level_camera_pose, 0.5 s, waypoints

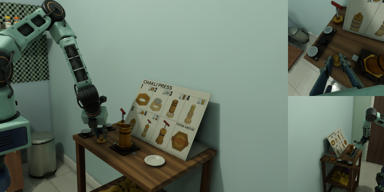R -185 459 1023, 6 82 57, 100 -1 -10, 26. Base. Camera 501, 1 25 97, 100 -4 0
R454615506506582557600499490026 B500500500

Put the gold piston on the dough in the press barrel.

R454615506506582556599499490010
